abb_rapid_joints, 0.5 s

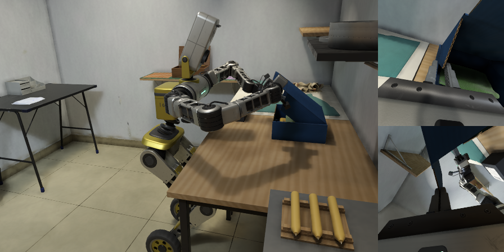R joints 93 47 -84 98 -7 39 49, 460 -8 1024, 0 100 0, -60 0 -80, 2. L joints 116 72 -124 137 11 -61 98, 500 259 889, 96 1 -27, 2 -100 6, 20. Torso joints 215. Base. Camera 526 -1364 1307, -32 88 -34, 94 33 -4
T_ROB_R: MoveAbsJ [93.1,46.9,-83.7,98.1,-6.6,39.4,49.4], vmax, fine, tool0;
T_ROB_R: g_MoveTo 2.0;
T_ROB_L: MoveAbsJ [115.8,71.6,-123.6,136.6,10.7,-61.2,98.5], vmax, fine, tool0;
T_ROB_L: g_MoveTo 19.5;
Set_torso [214.8];
Set_base [0.0,0.0,0.0];

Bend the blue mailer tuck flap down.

T_ROB_R: MoveAbsJ [93.2,46.9,-83.8,98.0,-6.7,39.5,49.5], vmax, fine, tool0;
T_ROB_R: g_MoveTo 0.2;
T_ROB_L: MoveAbsJ [127.8,83.0,-122.0,138.0,44.1,-53.6,65.1], vmax, fine, tool0;
Set_base [-0.2,0.0,0.0];
